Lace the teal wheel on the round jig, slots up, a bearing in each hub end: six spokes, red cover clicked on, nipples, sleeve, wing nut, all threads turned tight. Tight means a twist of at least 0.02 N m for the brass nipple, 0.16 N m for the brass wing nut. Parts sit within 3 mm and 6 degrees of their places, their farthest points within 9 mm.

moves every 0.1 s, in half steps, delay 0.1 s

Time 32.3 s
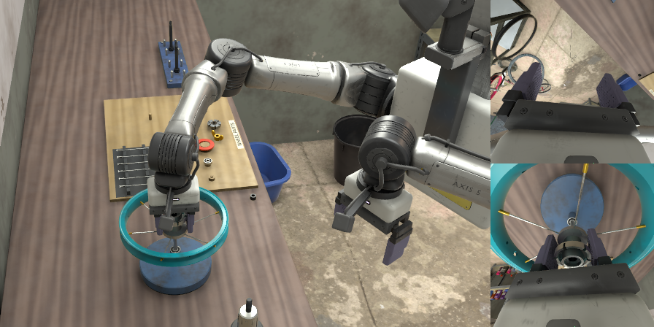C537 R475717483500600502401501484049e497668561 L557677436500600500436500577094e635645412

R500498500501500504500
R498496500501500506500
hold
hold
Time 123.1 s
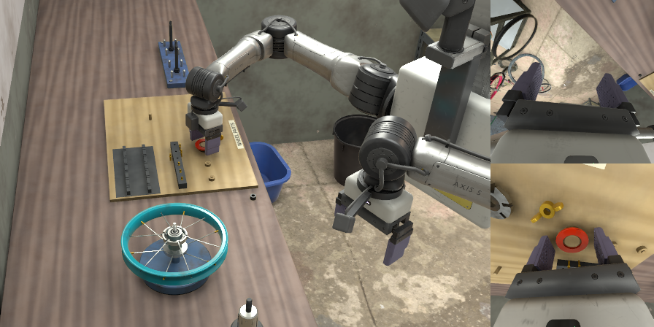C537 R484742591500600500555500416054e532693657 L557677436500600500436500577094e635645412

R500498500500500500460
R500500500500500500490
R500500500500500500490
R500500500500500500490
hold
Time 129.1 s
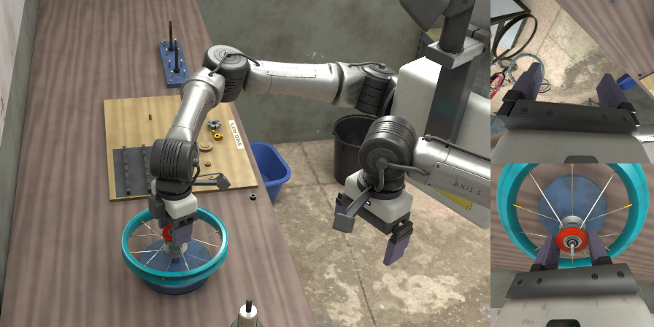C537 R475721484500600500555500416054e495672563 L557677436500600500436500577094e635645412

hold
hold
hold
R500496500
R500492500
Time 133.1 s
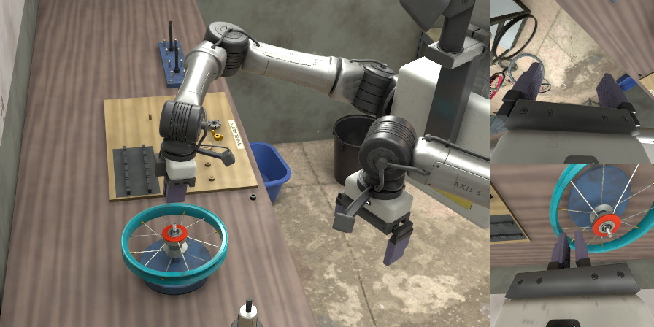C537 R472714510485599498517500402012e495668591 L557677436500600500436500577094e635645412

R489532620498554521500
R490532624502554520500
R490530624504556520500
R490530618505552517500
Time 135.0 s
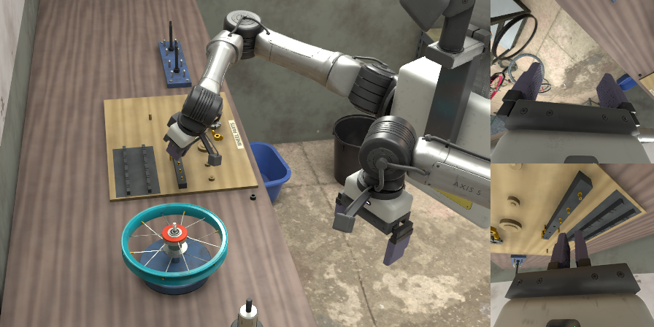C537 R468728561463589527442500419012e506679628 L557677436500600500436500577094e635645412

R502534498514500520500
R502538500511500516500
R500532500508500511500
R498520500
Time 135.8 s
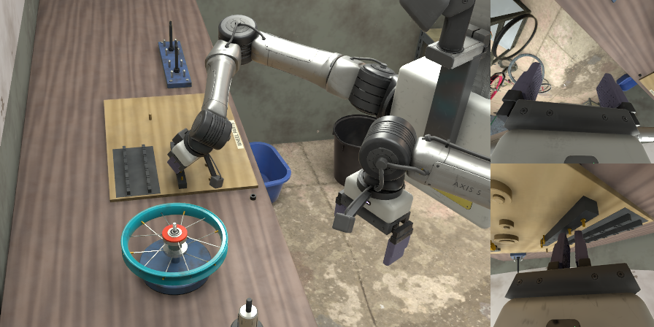C537 R468736561453581534442500419012e503681624 L557677436500600500436500577094e635645412

hold
hold
hold
hold
hold
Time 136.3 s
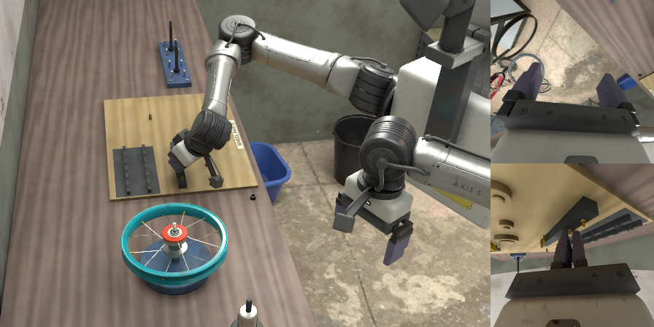C537 R468736561453581534442500419003e503681624 L557677436500600500436500577094e635645412

hold
hold
R500494500
R500486500
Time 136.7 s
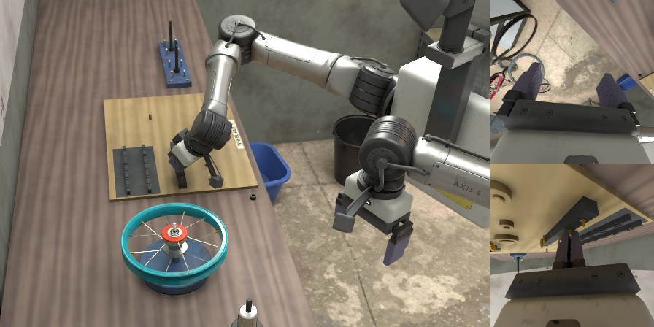C537 R468736561453581534442500419002e503681624 L557677436500600500436500577094e635645412

R500472498497502496500
R498462492492504489500
R498458478478510472500
R497462464463518454500
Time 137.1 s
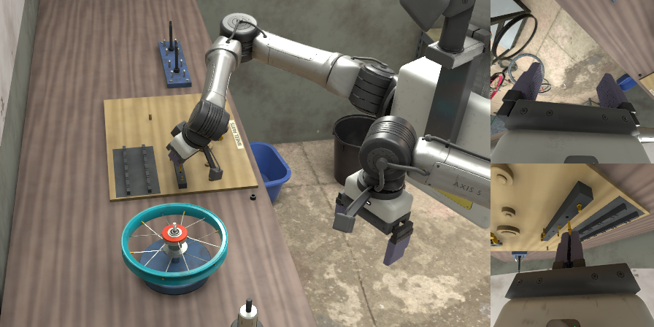C537 R468729559462587530439500421002e504679625 L558677436500600500436500577094e635645412

R496472450453522446500e496486489
R495486442449522445500e493492485
R494502436447522447500e490502482
R493514432443522450500
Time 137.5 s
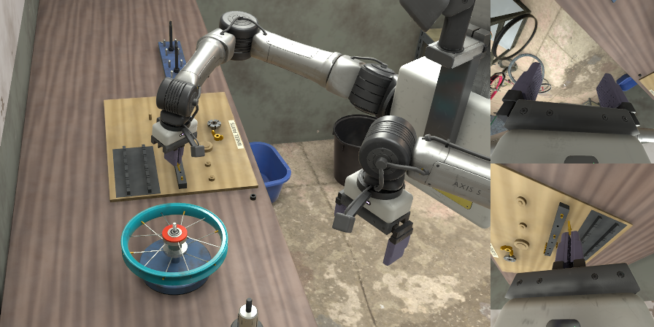C537 R467726548501600499427500432002e503677622 L557677436500600500436500577094e635644412

R490518429442522452500
R488520429440522453500
R486520429436524455500
R486518429435524458500
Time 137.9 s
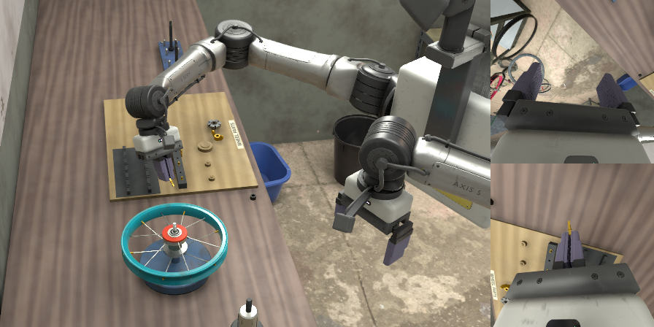C537 R464729533530585456417500444002e500684618 L557677436500600500436500577094e635645412

R484516430435522462500
R485514432438522465500
R485512444446518474500
R492510457460514481500e497534486
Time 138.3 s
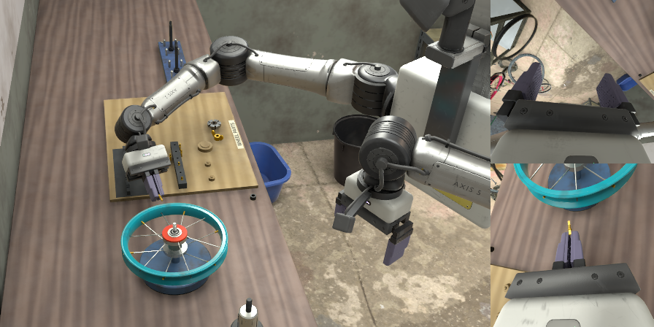C537 R460732518537546419409500458002e499694614 L557677436500600500436500577094e635645412

R498508470478508490500
R504504479491504496500
R506502487
hold
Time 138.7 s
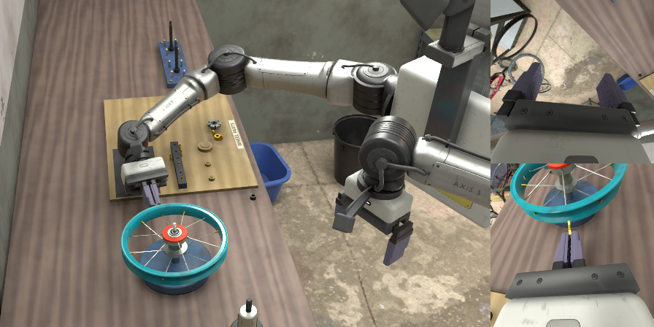C537 R461732514536539415408500461002e498696612 L557677436500600500436500577094e635644412

R502502498
hold
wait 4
R504500499498500500500
R506502497
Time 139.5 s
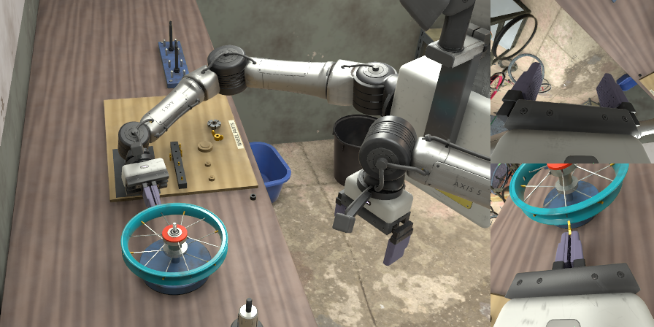C537 R461732514536539415408500461002e498697612 L557677436500600500436500577094e635644412

R507502495
R505502493
R503500493
R501500496
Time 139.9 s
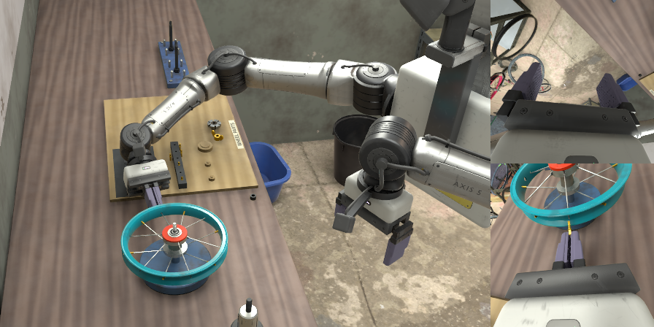C537 R462733513536538415408500461002e498697612 L557677436500600500436500577094e635644412

R501500496
R501500496
R501498496
R500496498
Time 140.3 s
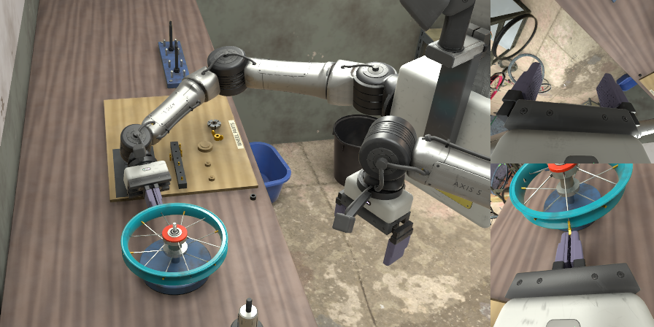C537 R463733512536538415408500461002e498697612 L557677436500600500436500577094e635644412

R500496498
R498496498
hold
hold
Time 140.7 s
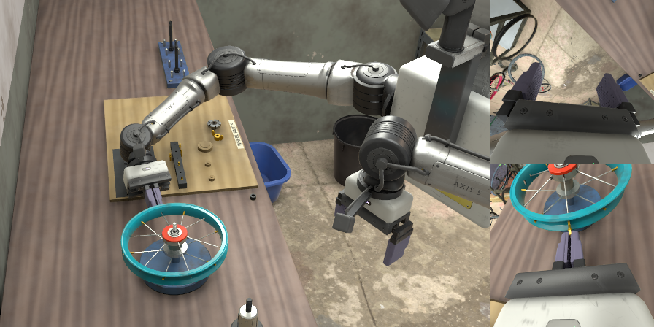C537 R462732512536538415408500461002e498697611 L557677436500600500436500577094e635644412

hold
R502500500
R504500497
R503500495
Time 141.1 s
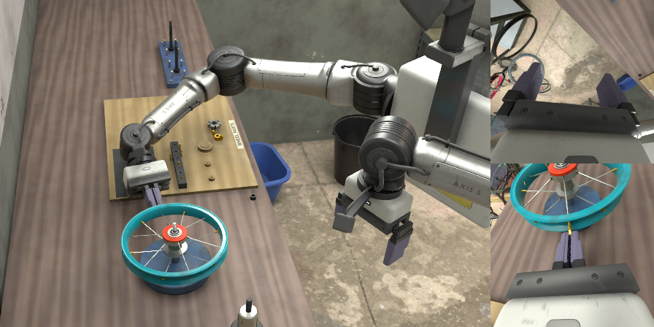C537 R463732511536538415408500461002e498697611 L557677436500600500436500577094e635644412

R503500493
hold
hold
hold
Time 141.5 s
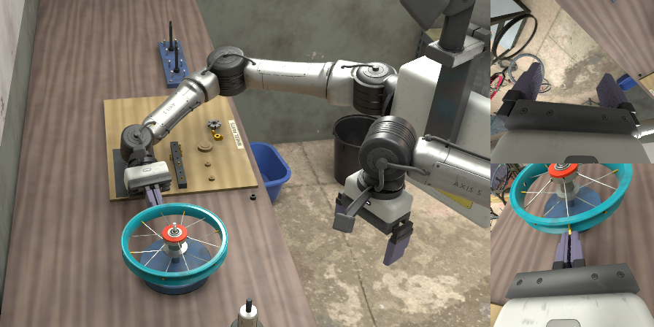C537 R463732511536538415408500461002e498697611 L557677436500600500436500577094e635644412

R499498496494504513500
R498498492489508527500
R500498492486508533500
R501498494488508531500
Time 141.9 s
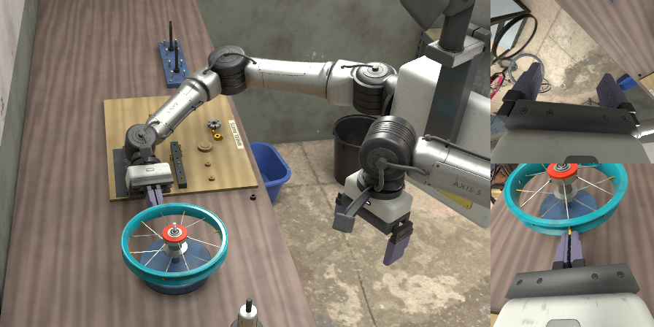C537 R463731509525537411408480466002e499697614 L557677436500600500436500577094e635644412

R500496492492506520500
R501498494499502504500
R505500495508494480500
R507500497518488458500
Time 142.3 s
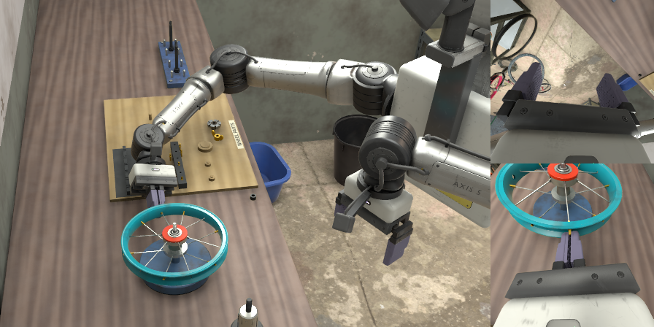C537 R463731509524537410408480467002e499697615 L557677436500600500436500577094e635644412

R510500498523484442500e480488451
R510500498525484440500
R507498497521488451500
R506498497516492466500
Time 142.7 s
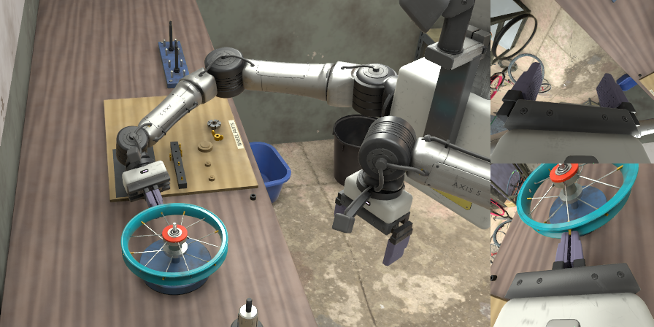C537 R464731509547537420412520457002e496696606 L557677436500600500436500577094e635645412

R504502499507496482500
R502502502502498491500
R499502504
R497502507
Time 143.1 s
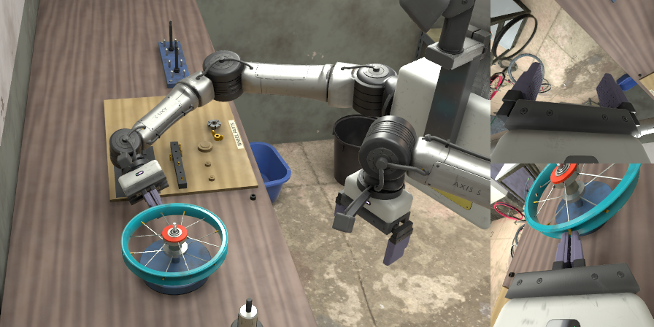C537 R464731510552536422415529457002e496696604 L558677435500600500436500577094e635645412

hold
hold
hold
hold
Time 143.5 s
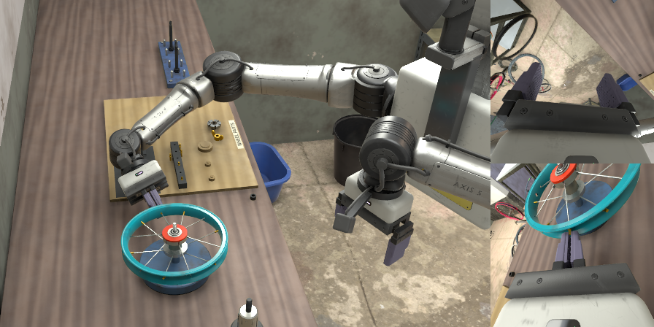C537 R464731510552536422415529456002e496696604 L558677435500600500436500577094e635645412

R500500502
R500500500500500500510
R500500500500500500509
R500500500
hold
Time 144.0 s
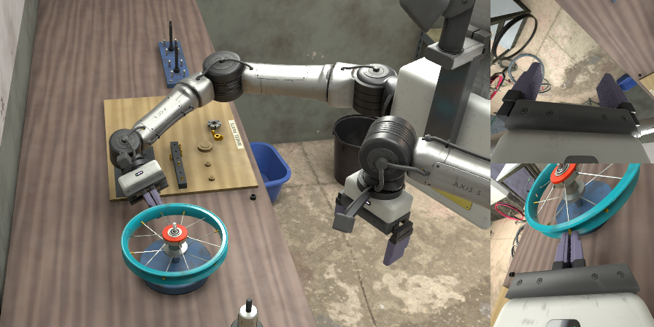C537 R464731510552536422415529457012e496697604 L557677436500600500436500577094e635645412

hold
hold
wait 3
R499498504
R496494509
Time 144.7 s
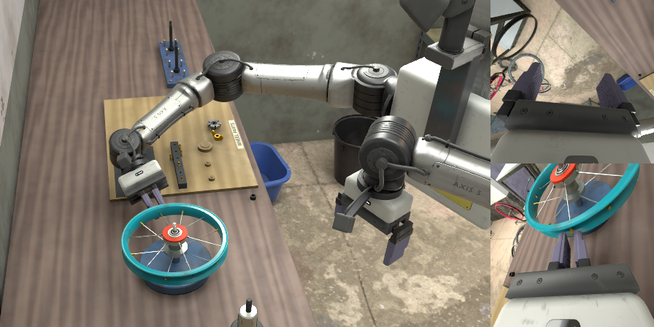C537 R464731510552536422415529456011e496696604 L557677436500600500436500577094e635645412

R494472513506498501500
R494448513515498501500
R499432504527496505500
R503434493538496507500
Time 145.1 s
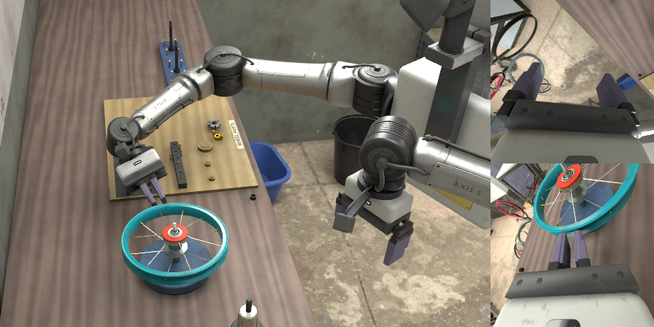C537 R464720512552547429415533459011e495691605 L557677436500600500436500577094e635645412

R509456482547492513500e492436461
R512482475554490518500e491434441
R510502469560486525500
R510512469561484531500
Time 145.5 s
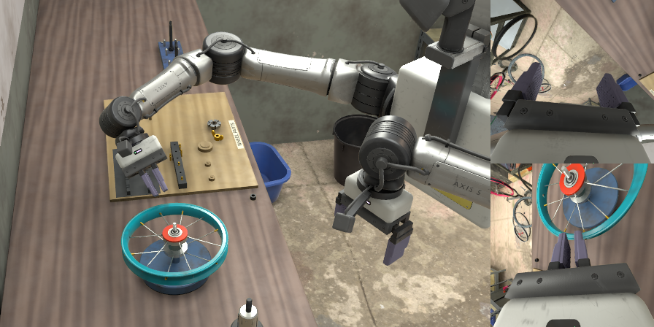C537 R465717508549573453413536465011e494678593 L557677436500600500436500577094e635645412

R510516469560482537500
R508516470557480542500
R508514470553476545500
R507514472549474543500e515456411
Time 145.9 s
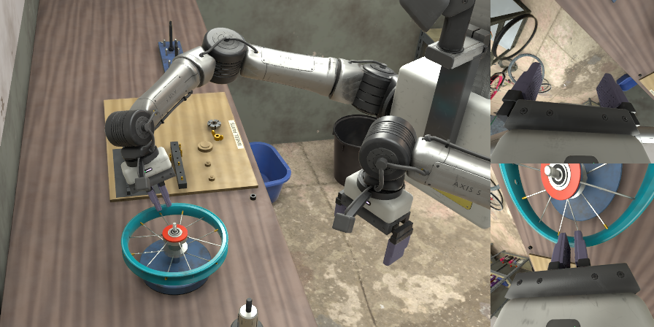C537 R467720502528596494409524465011e495668575 L557677436500600500436500577094e635645412

R504518481535478534500e514468434
R502522491521486522500
R501530504511494512500
R500530508
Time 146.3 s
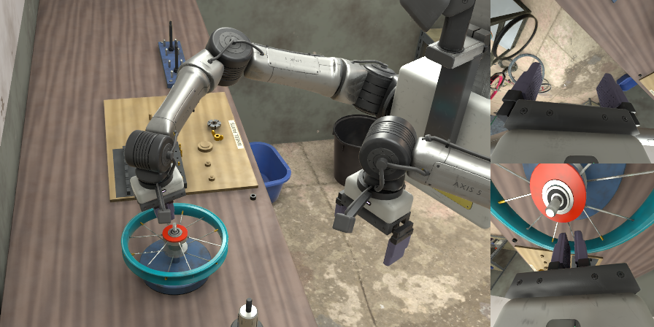C537 R468724499509599514410514459011e497664566 L557677436500600500436500577094e635645412

R500522508
R499512504500500500489
R500504502
hold
